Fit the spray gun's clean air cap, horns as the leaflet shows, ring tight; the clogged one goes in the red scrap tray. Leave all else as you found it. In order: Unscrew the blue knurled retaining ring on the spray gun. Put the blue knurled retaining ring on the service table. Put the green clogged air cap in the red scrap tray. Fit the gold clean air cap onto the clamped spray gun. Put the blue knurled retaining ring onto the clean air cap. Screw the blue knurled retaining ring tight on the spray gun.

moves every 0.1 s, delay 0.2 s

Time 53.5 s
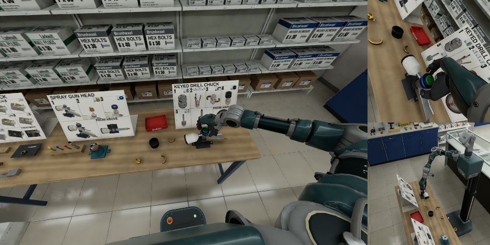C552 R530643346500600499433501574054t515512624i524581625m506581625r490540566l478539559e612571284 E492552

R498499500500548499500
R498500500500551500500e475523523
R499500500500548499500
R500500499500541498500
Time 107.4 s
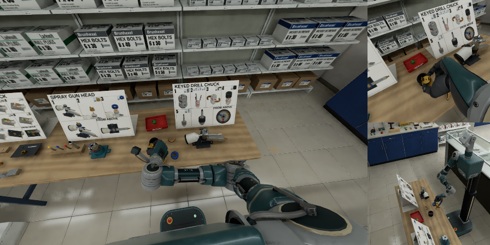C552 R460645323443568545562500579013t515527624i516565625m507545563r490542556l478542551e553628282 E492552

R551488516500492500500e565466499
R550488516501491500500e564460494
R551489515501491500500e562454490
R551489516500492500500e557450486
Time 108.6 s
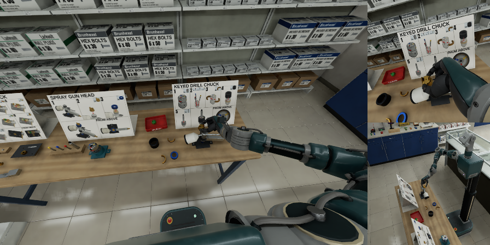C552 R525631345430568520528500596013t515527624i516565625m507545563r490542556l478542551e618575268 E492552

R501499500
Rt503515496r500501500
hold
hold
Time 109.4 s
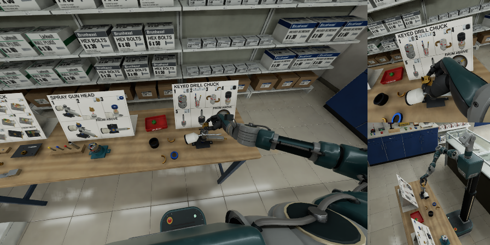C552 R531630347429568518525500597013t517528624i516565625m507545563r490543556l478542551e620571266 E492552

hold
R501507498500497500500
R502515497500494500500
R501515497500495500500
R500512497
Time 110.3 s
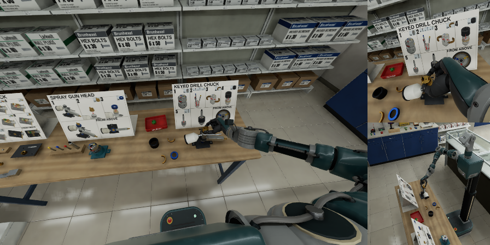C552 R531637346428568513518500598013t517528624i516565625m507545563r490543556l478542551e620573266 E492552

hold
R500500499
R500503499
R499505499t500515496
R499505499
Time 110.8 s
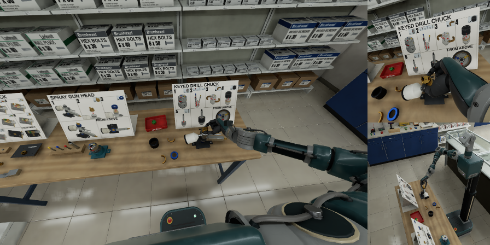C552 R531639346428568513519500598013t517528624i516565625m507545563r490543556l478542551e619574266 E492552

R499503498
R498501498
hold
hold
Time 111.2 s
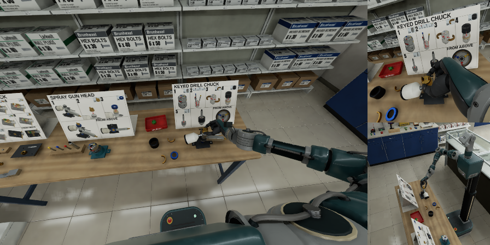C552 R531641346428568514519500598012t516528624i516565625m507545563r490543556l478542551e619576266 E492552

R499500499t501511497i501489497
Rt500504499i500496499
R499499499t500499500i500501500
R499498499t500499500i500501500
R503495498t500498500i500502500
R507492497t500498500i500502500
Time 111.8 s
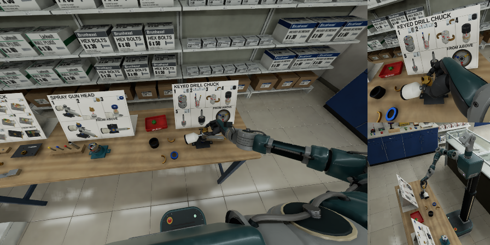C552 R531641346428568513519500598014t516527624i515566625m507545563r490543556l478542551e619576266 E492552

R512488496t500494500i500506500m500499502r500499501l500499501
R514485496t500488500i500512500m500499505r500500503
R513486496t500488501i500512501m500500506r500498506l500499504
R510490497m500500506r500499503l501497505
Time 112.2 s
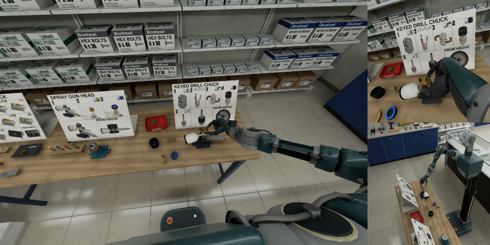C552 R536637345428568514519500598021t516522624i515572625m507545564r490542557l478541551e621572264 E492552

R505494498m499500506r500497504l501499506
Rm499499505r500498504
Rl500501503
Rl500500502
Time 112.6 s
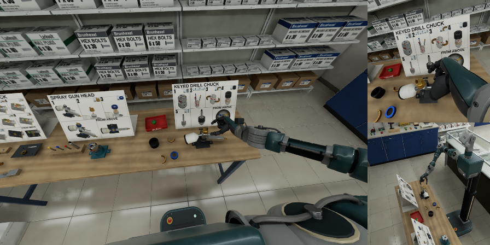C552 R539633345428568513519500598036t516511625i515582626m506544572r490540562l478539557e622566261 E492552

Rr500501501
Rt499497500i500504500m500500504
Rt499490501i503512501m499505523
Rt500483500i505516500m499528544
Rt500481498i506517498m501552543r500500501
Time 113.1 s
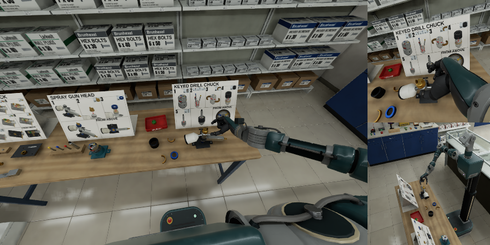C552 R539633345428568513519500598039t515510625i515584626m506543577r490540565l478539560e622566261 E492552

Rt500487497i504510498m501551525
Ri503507498m501536506
Rm500517500
hold
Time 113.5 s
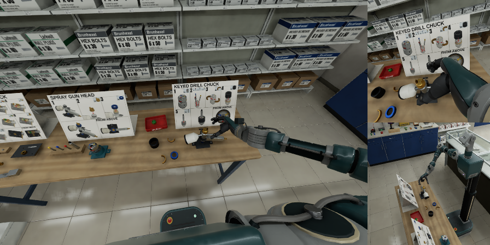C552 R539633344428568513519500598095t515489623i522604625m506595626r490540566l478539560e622566261 E492552

Rm500502500
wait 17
R495488498501498498500t500504501i500497501m500499500
R489477496502495496500t500511502i500490502m500493500
R473478491503490492500m500488500
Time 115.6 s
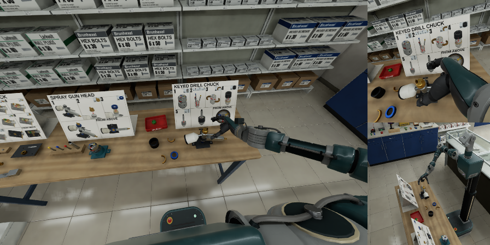C552 R539633345428568513519500598096t515488623i523606624m506606625r490540566l478539560e622566261 E492552

R458485485504486488500t500507501i501493501m500489500
R450491483505484486500t500504500i501496500m500495500e490513525
R448496482505483486500i500499500m501500500e486516531
R447498482505483486500t500509501i500497500m500497500r500500498l501500498e483518535
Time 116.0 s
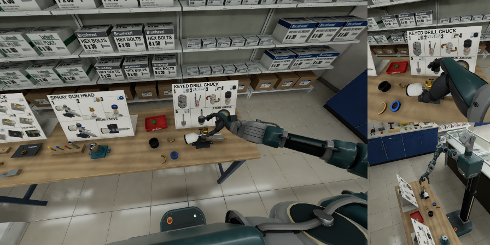C552 R529625341435576507505495600082t515498625i523596626m506595625r490540566l478539560e621566265 E492552

R447501481505482486500t500501500i499500500m500499500r500500499l501500500
R449508481505481485500t500498500i500499500r500500501
R451517482505480483500r500500501
R459528486506479483500
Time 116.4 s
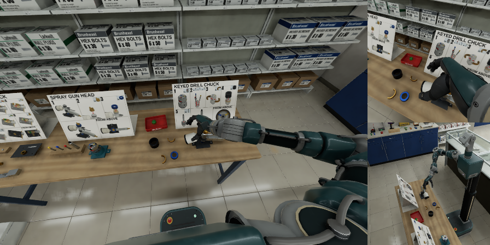C552 R507625333452588498477489597073t515505625i524593626m506593625r490540565l479539559e613574280 E492552

R468538488506479483500e466515530
R479546491506481484500e471514522
R487550494505483486500e475514515
R491549496504485488500e479514511
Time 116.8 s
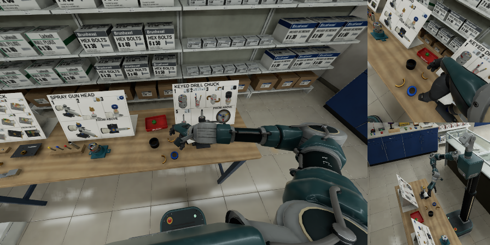C552 R491637326478597495446492584077t515501625i524593626m506593625r490540566l479539560e597583296 E492552

R493545496504488490500e481513508
R495535497503492494500
R498523498
R500512498500499499500
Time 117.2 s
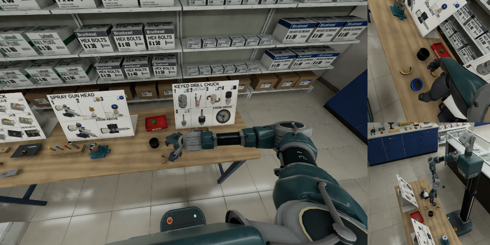C552 R487659325498600499427499568077t515501625i524593626m506593625r490540566l479539560e587590302 E492552

hold
hold
hold
hold
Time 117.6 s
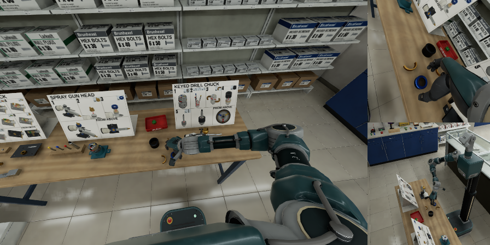C552 R487666325500600500425500566077t515501625i524593626m506593625r490540566l479539560e585592302 E492552

R498499500
hold
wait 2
R499510499t500504500i500496500m500494500
R498520499t500509500i500490500m500489500
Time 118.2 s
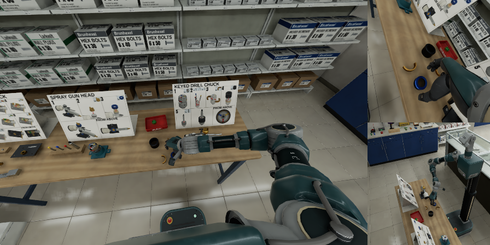C552 R487665325500600500425500566077t515501625i524593626m506593625r490540566l479539560e585592302 E492552

R498522499t500510500i500490500m500488500
R498519499t500509500i500490500m500488500
R499511499t500509500i500489500m500488500
R499503499t500509500i500488500m500488500
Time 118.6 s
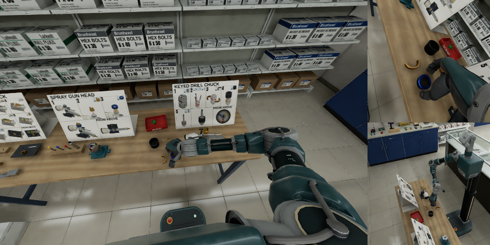C552 R486672325500600499425500566060t515508625i524584626m506583625r490540566l479539560e583596301 E492552

Rt500509500i500494500m500495500
Rt500498500i500494500m500500499
Rt501515497i499492498m500492497r500500499l500500499
Rt503531491i498485495m499484494r500500497l500500497
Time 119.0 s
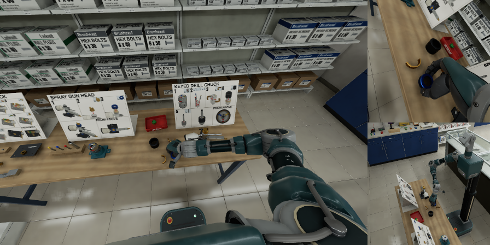C552 R486675325500600500425500566041t515516625i524572626m506572626r490540566l479539560e582597300 E492552

Rt503535489i498485495m499484494
Rt502530491i498486496m500486495r500500497l501500497
R499498499t502528492r500500497
R499487499501499500500m500485495r500500497l501501498
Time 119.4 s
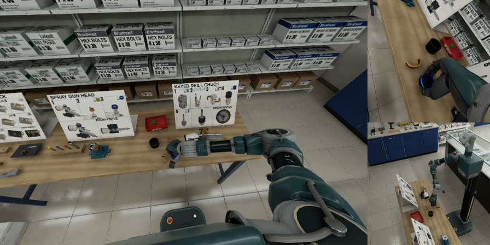C552 R486675325500600500425500566037t515518624i524571625m505571625r490540563l479539557e582597300 E492552

R500473499501496500500r500500497l500500498e507481508
R501462500500484500500
R502458501499473500500t502531491i498485496r500501497l500500498
R503462501499470500500t502535489i498482495m500483494l500501498
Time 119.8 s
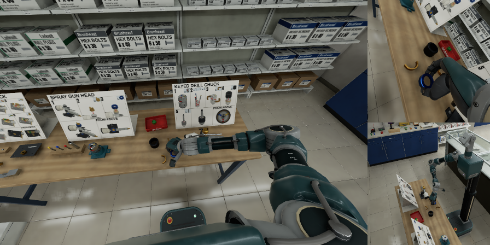C552 R486669325500600501423500564038t515518624i524571625m506571625r490540560l479540554e584594302 E492552

R504468500500471500500t503539486i498480494m500481492
R505472501500473500500t503541485i498479494m499480492r500501499l500501499
R506477503500475500500l500501499
R507481505500477500500m499479492r499501499e499478503
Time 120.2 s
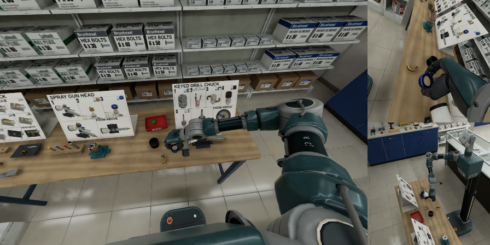C552 R488653326500600500404500527037t515518624i524570625m506571625r490541558l479541552e586571309 E492552

R509482505499477500500e507498496
R513481506499472500500t505539486r500501499e507507495
R518481507500468500500
R521482509500466500500t504538487i497481494m500480493r500502499
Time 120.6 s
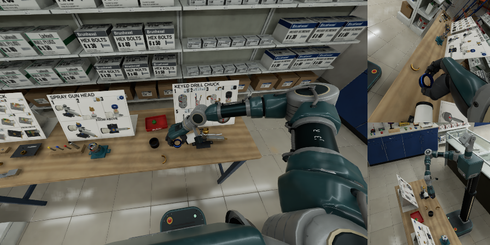C552 R493643328501600500401501486037t514519624i524570625m505571625r490542556l478542551e586561311 E492552

R524484511500464500500
R527486512499463500500e489500507
R529488513499463499500t503537487m500482492e486496509
R531489514500464499500e487496508
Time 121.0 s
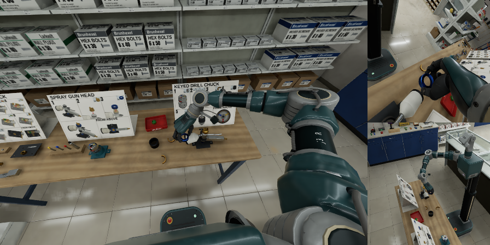C552 R502635333499600501421500438037t515518624i524570625m505571625r490543556l478542551e586563310 E492552

R532490514500464499500t503536488i498482495m500482493e486496508
R532491514500463499500e484494509
R532492514501464499500t503537487i498481494e485494509
R530494514501465499500e490495505
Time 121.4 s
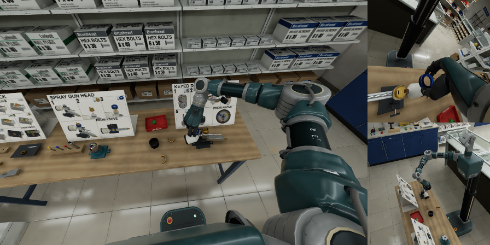C553 R516631339499600500465499406037t515518624i524570625m505570625r490543556l478542551e582562313 E492552

R528497512500469498500e490495505
R519505508500479498500e493500503
R509511504501489498500
R503510500t503533490i497483495m501483494
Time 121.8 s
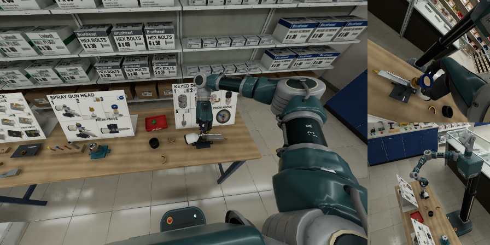C553 R529628345499600499512500401037t515518624i525570625m505571625r490543556l478542551e578559315 E492552

Rt502525494i497487497m501487496l500501499
hold
Ri498487497
hold
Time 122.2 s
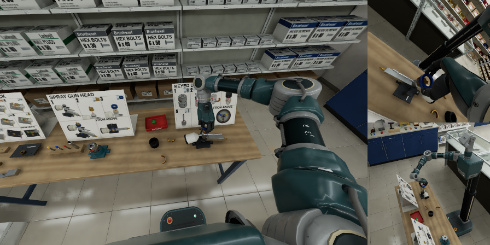C553 R530631346500600500518500402038t515518624i524570625m507571625r490544556l478542551e577559316 E492552

Rt502528493i498486496m499486495
R499499499500499500500t502529492
R500501497
R500503495
R500504495
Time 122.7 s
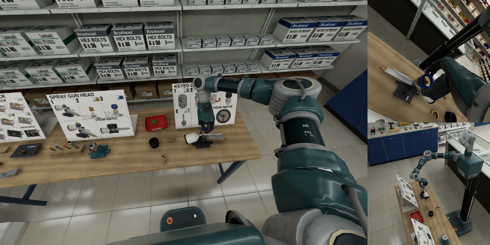C553 R530631346500600500519500402038t515518624i523570625m506571625r490544555l478543550e576559316 E492552

R500504497
R499504499
R499505499
R499505498
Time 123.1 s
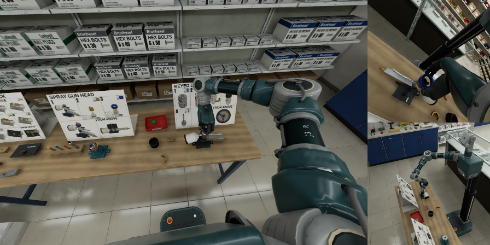C552 R531633345500600500519500402038t515518624i523570625m506571625r490544555l478543550e577560316 E492552

R499504498
R499504499
R499504499
R499504499
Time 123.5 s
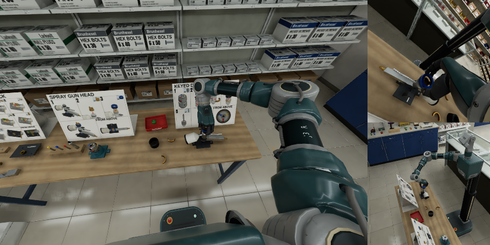C553 R531635345500600500519500402038t515518624i523570625m506571625r490544555l478543550e577561316 E492552

R499505499
R499505498
R499504498
R499504498
